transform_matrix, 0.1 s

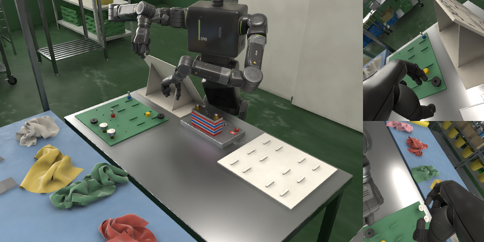R 393 -212 369, 0 1 -100, 98 21 0, 16, tips 17 25 106, 17 69 108, 7 43 74, -10 40 66, -21 39 60. L 354 -96 167, -1 1 -100, 25 97 0, 49, tips 15 -15 124, 24 -79 125, 6 -79 126, -10 -40 66, -22 -39 60. Base. Camera 1728 618 968, -77 -37 -52, -43 90 -2
right matrix: -0.213 0.977 0.001 0.393 0.977 0.213 0.010 -0.212 0.010 0.003 -1.000 0.369; gripper: 0.016; thumb: 0.017 0.025 0.106; index: 0.017 0.069 0.108; middle: 0.007 0.043 0.074; ring: -0.010 0.040 0.066; little: -0.021 0.039 0.060
left matrix: -0.967 0.254 -0.008 0.354 0.254 0.967 0.006 -0.096 0.010 0.004 -1.000 0.167; gripper: 0.049; thumb: 0.015 -0.015 0.124; index: 0.024 -0.079 0.125; middle: 0.006 -0.079 0.126; ring: -0.010 -0.040 0.066; little: -0.022 -0.039 0.060
base: 0.000 0.000 0.000

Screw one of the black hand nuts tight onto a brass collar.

right matrix: -0.175 0.985 -0.001 0.398 0.985 0.175 -0.001 -0.239 -0.001 -0.002 -1.000 0.385; gripper: 0.017; ring: -0.010 0.041 0.065
left matrix: -0.873 0.488 -0.005 0.348 0.488 0.873 0.001 -0.139 0.005 -0.002 -1.000 0.132; index: 0.024 -0.078 0.125; ring: -0.010 -0.040 0.067
